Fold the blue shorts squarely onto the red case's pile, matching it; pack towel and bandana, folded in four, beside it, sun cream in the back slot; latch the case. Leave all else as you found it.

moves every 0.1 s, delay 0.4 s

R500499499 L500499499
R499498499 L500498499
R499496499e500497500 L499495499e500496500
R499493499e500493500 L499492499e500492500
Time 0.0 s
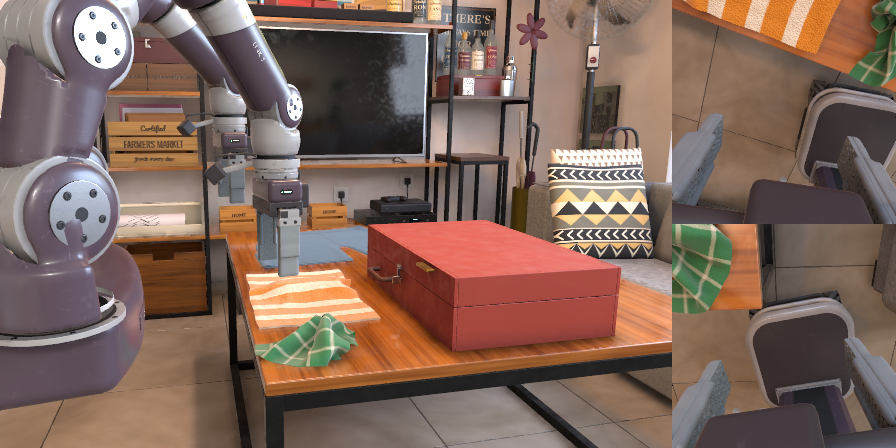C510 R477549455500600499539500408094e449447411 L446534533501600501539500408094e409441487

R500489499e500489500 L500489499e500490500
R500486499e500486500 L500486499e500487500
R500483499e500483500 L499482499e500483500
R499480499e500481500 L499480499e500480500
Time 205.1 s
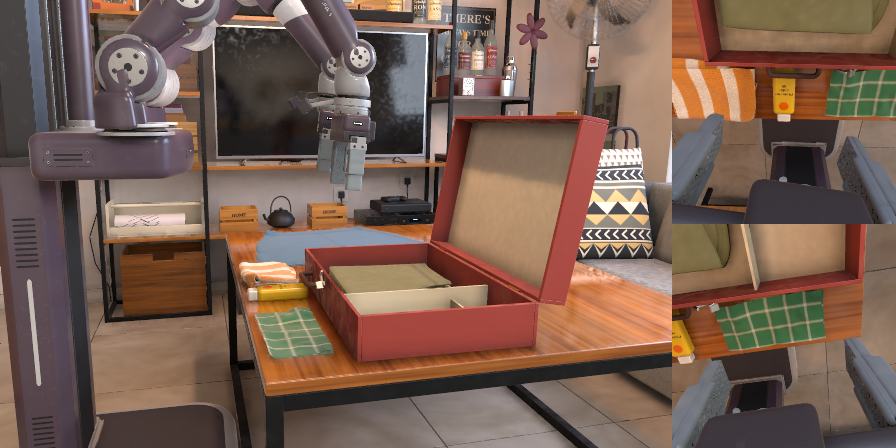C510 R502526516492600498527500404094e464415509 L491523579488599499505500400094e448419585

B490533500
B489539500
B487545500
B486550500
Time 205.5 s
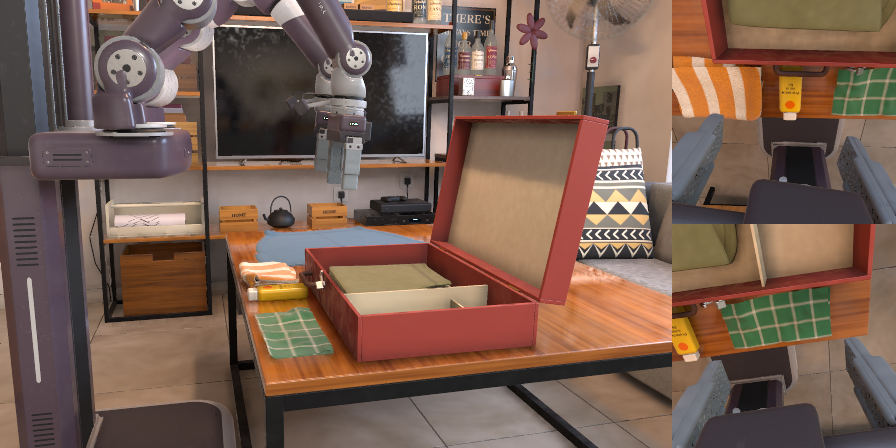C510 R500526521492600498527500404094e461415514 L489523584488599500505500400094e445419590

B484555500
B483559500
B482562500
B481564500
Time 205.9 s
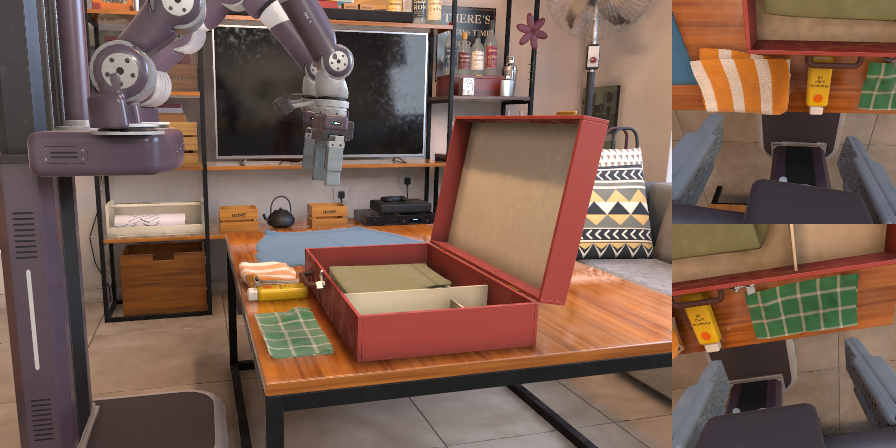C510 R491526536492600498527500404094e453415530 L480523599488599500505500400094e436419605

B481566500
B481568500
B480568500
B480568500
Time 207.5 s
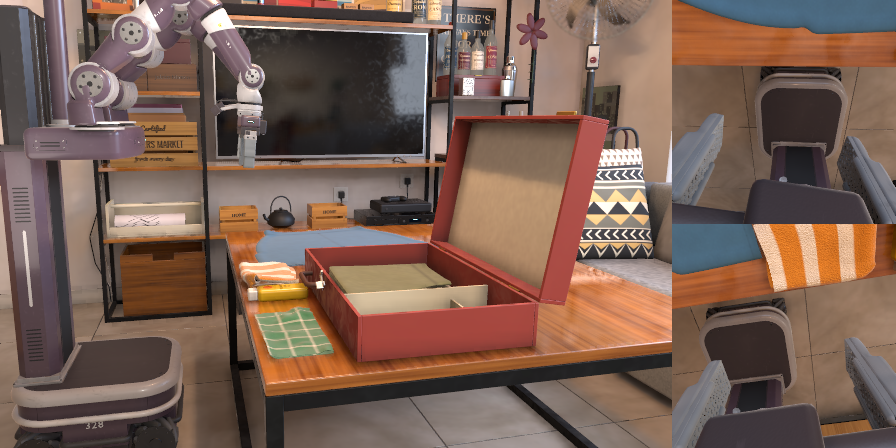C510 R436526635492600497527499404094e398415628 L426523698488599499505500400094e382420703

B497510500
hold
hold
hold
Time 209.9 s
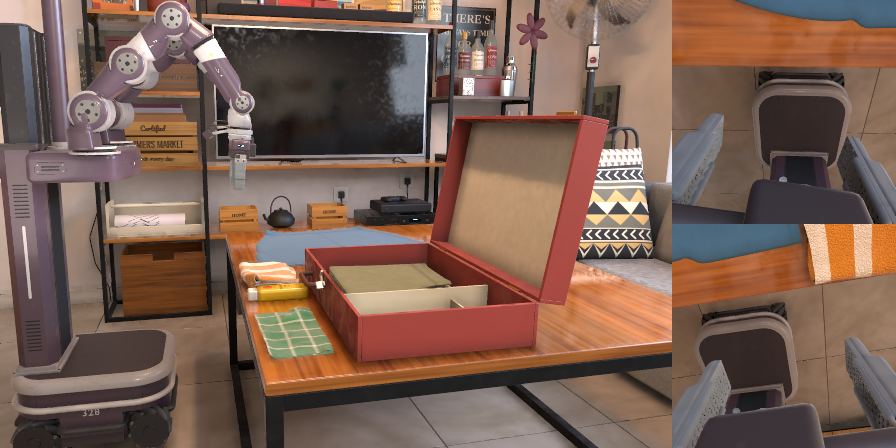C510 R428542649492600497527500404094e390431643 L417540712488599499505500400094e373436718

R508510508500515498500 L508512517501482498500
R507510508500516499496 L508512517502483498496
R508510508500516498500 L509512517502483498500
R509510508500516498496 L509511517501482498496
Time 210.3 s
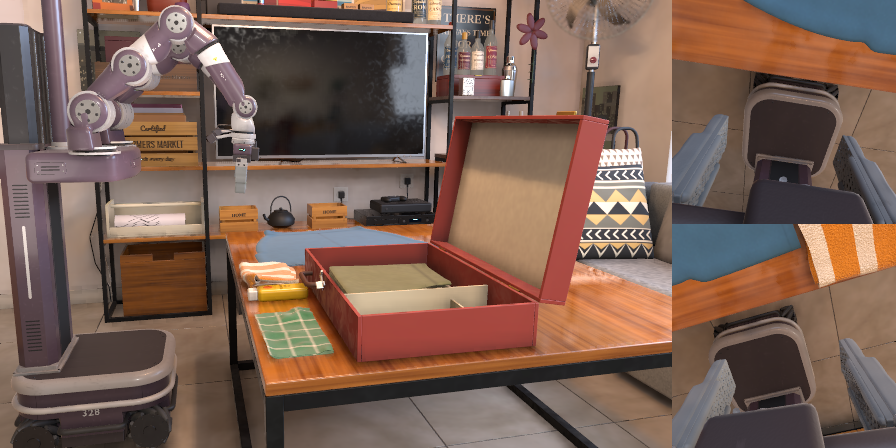C510 R431546651492600498511499401086e393434644 L420543717489599498523501403087e376439721

R509510508500516498500 L508511517501483498500
R508511507500515499496 L508512517502483498497
R508510507500515499500 L508512517502483498500
R508510508500516498497 L508511517502483498496
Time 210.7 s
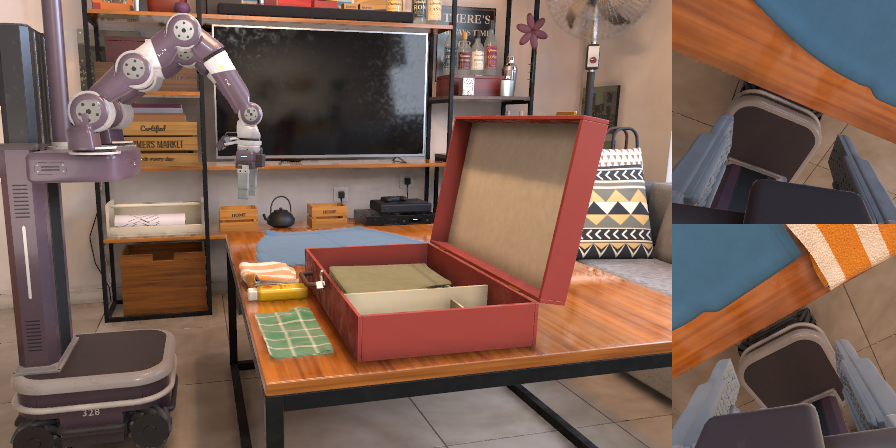C510 R435550655494600500486499401079e397438646 L424549725492600498548502412079e380443725

R508510508500516498500 L508512517502482498500
R509510507500515498496 L508512517501482498496
R509510507500515498500 L509511517501483498500
R509510507500516498496 L508511517502483498496
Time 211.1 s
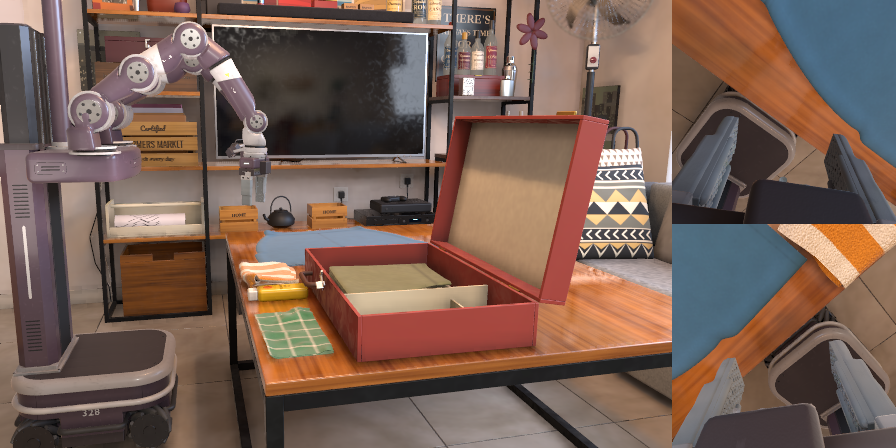C510 R439555658496600500463498407071e400443648 L428554732495600498570502428072e383448730

R508510507500516499500 L508512517502483498500
R508510507500515499496 L508512517501483498497
R506513501500516499500 L506514514501483499500
R504516494500517499497 L504516512501483499496
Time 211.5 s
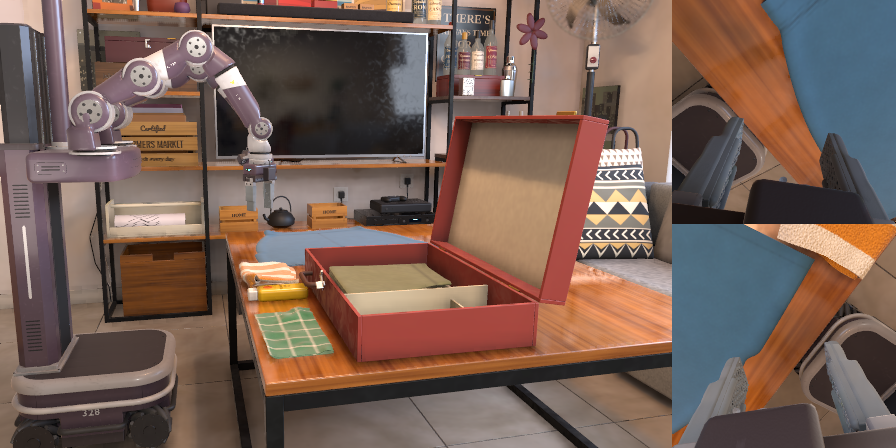C510 R443560661498600500442499419064e403448650 L433560740497600498587501450064e385454734

R504517491500517499500 L503517511501483499500
R504518491500516499497 L503517510500483499497
R504518492500516499500 L503517511500483500500
R503517492500517500496 L503517511501483500496
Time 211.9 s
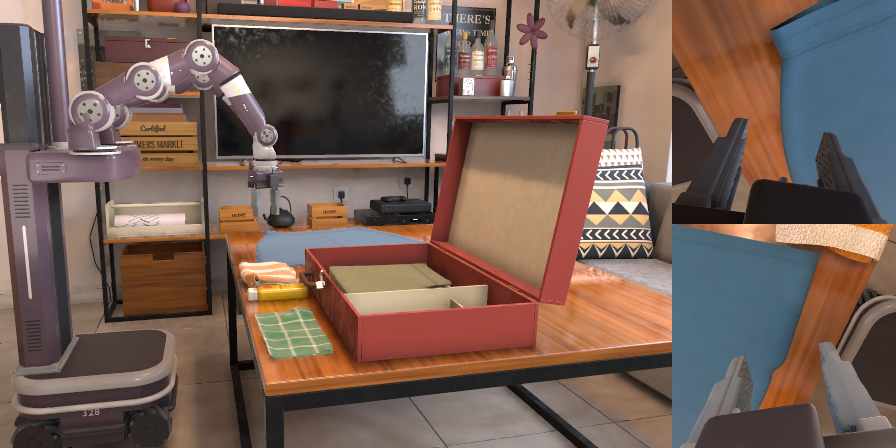C510 R447566664499600500424499436056e406454652 L436566747499600499597501474057e388460738

R503517492500517500500 L503517510501484499500
R503516492500516499500 L502516509500485499500
R502509494500510499500 L501510506500490500500
R500502498
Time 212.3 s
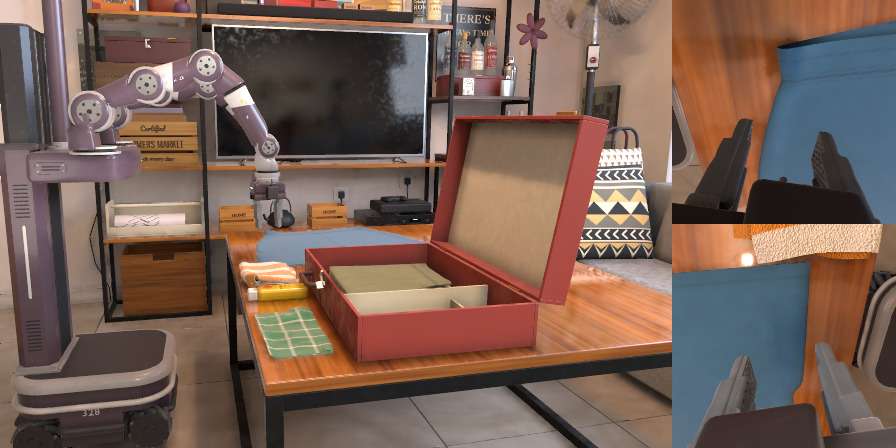C510 R449574660500600500410500457050e409461650 L438574752499600499600501501050e390468741

hold
hold
hold
hold
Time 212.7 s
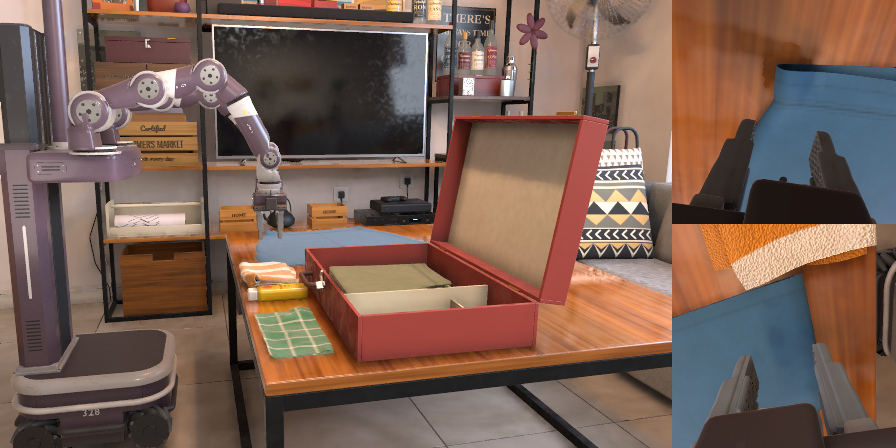C510 R451581657500600500402500478046e412466649 L439581756499600500598501522046e391475744

R500499499
R500499498
hold
hold
hold
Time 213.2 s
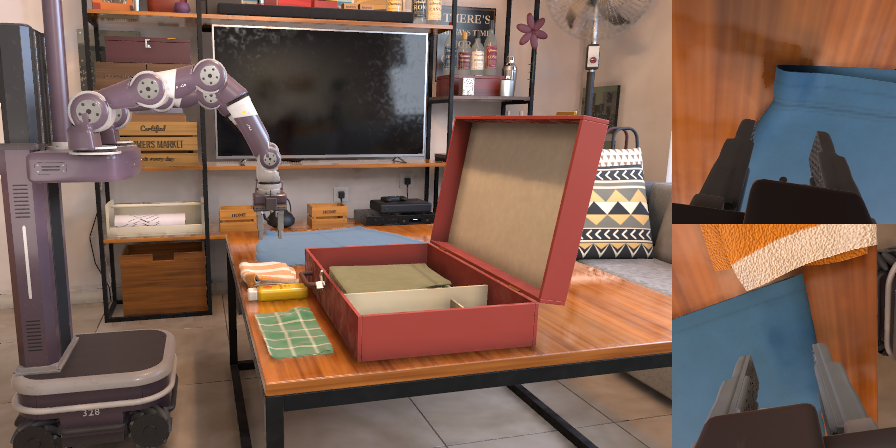C510 R451581657500600500402500478046e411466649 L439581756500600500598500522046e391475744

R497508498500499500500 L500507501
R496516495 L500516503
R495520494500499500500 L500520503
R495520495500498500497 L500519503500500499497
R495519495 L500519503500500499497
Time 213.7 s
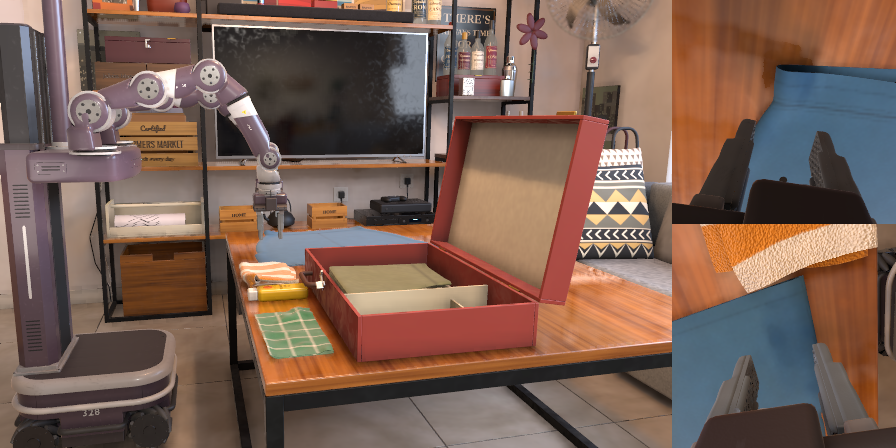C510 R451581656500600500402500478046e412466649 L439581756500600500598500522046e391475744

R495517495500499500500 L500517502
R497510496 L499510501
L499503500
hold
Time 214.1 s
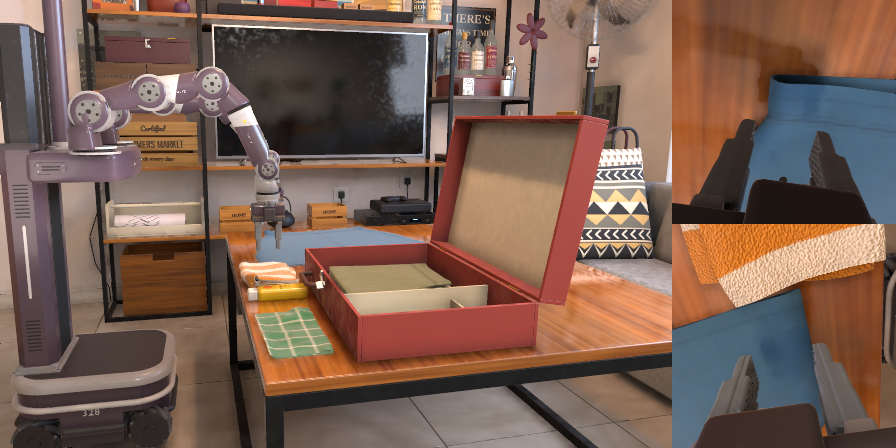C510 R449589654500600500403500476046e413472648 L440589757500600500598500522043e392483745

hold
hold
hold
R499503500 L499502500
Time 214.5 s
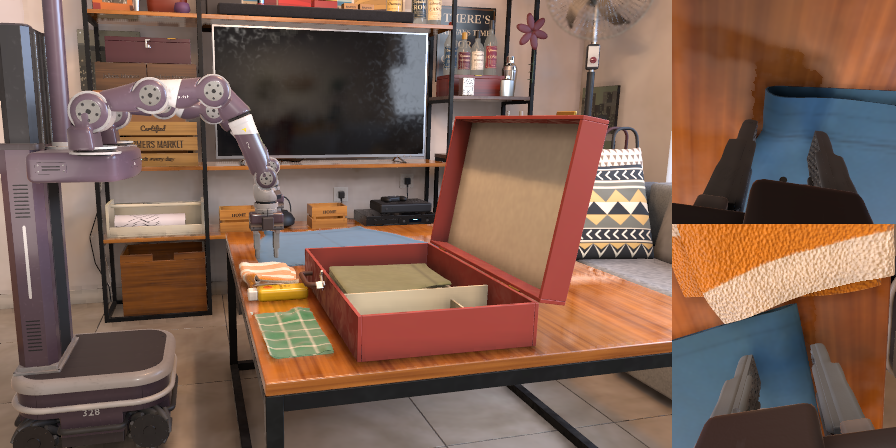C510 R448594653499600500403499475043e414476647 L440594758500600500598500522043e392488745

R499506500 L499506500
R500507500 L500507500
R500507500 L500507500
R499507500 L499507500
R499507500 L499506500
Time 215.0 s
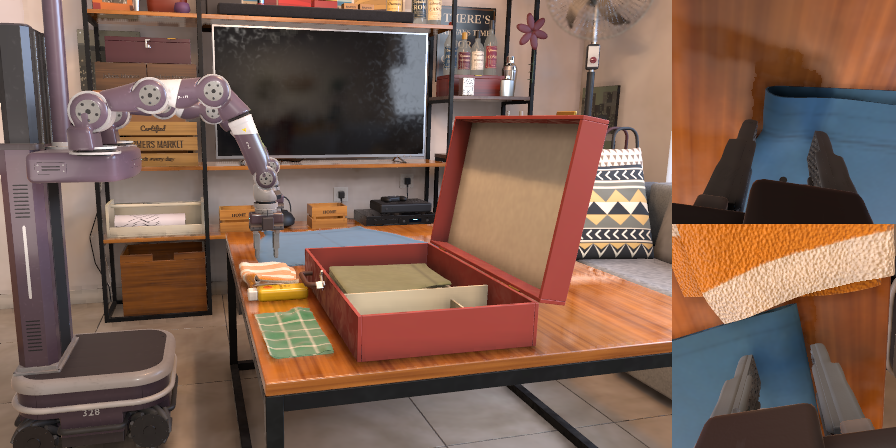C510 R448595653500600500403499475043e414477647 L440595758500600500598500522043e393488745

L500503500
hold
hold
hold
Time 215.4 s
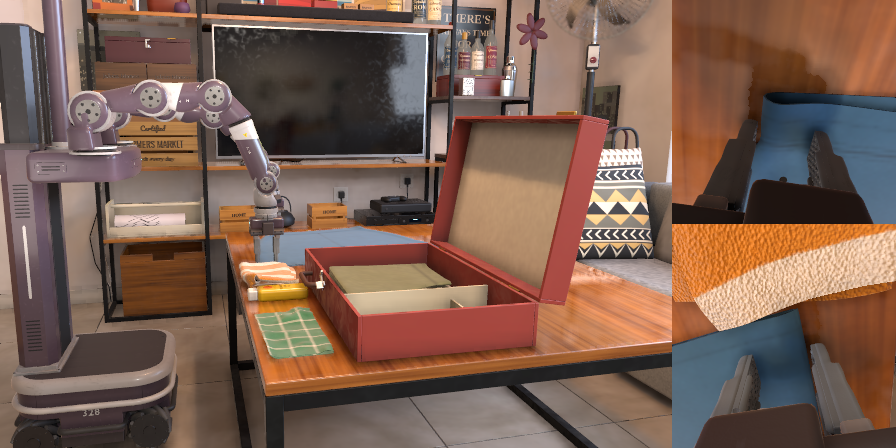C510 R448598653499600500403499475043e415480647 L440598758500600500598500522043e393492745

R499501500
R499502500500500499495 L498501499500500500494
hold
L498501499500500501500
R499501499500500501500
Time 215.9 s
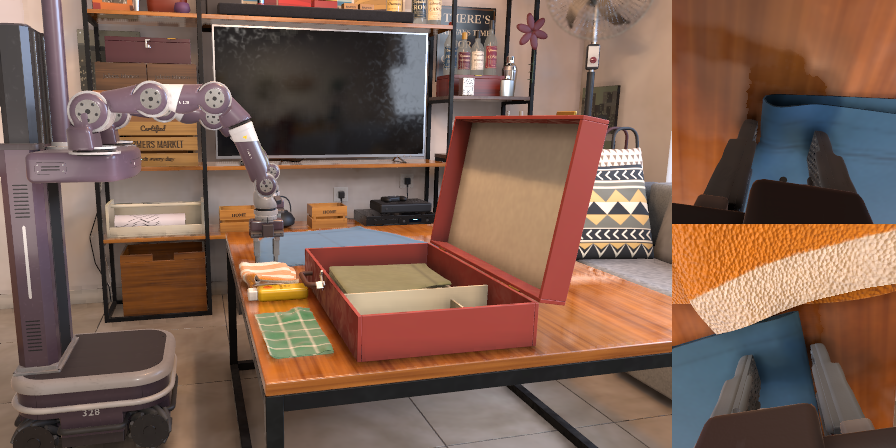C510 R448599653500600500403500475043e415481647 L440599758500600500598500522042e393493745

hold
hold
hold
R498501499500500500492 L498501500500500501493
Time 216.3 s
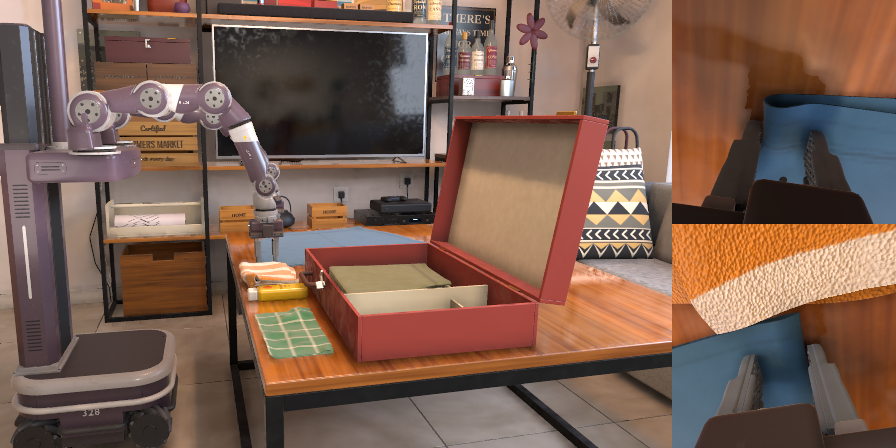C510 R448599653501600500403501475038e415481647 L440599758501600500598499522036e393492745

hold
hold
L497501499
R498501500500500501494 L497501499499500500494
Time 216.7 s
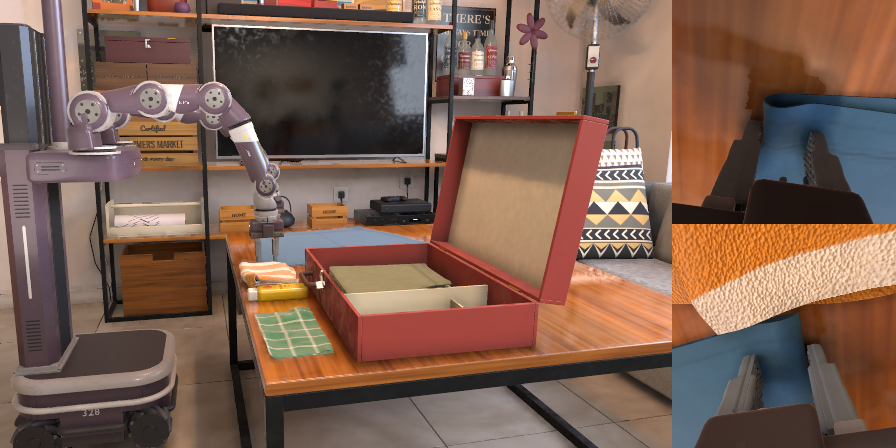C510 R448599653501600500403501475034e415481647 L440599758501600500598499522036e393493745

hold
L498501499500500501500
hold
R498501499499500501493 L497501500500500501494
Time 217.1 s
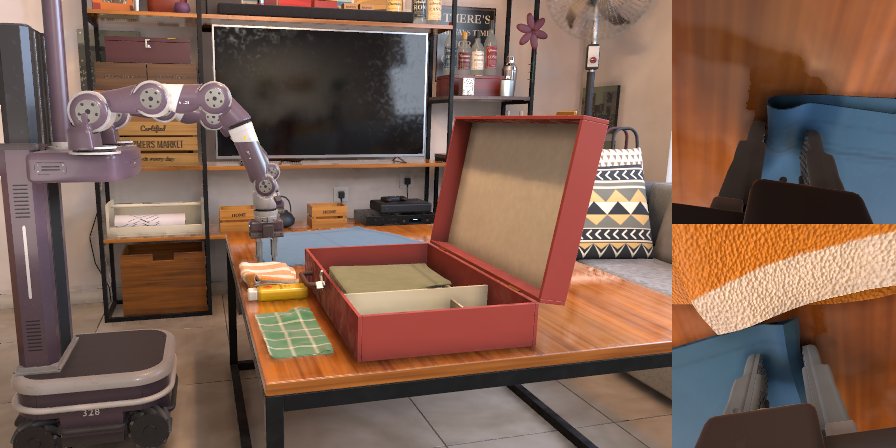C510 R448599653501600500403501475025e415481647 L441599758501600500598499522024e393493745

hold
hold
L498501499
R498501499500500500491 L498501499500500500491
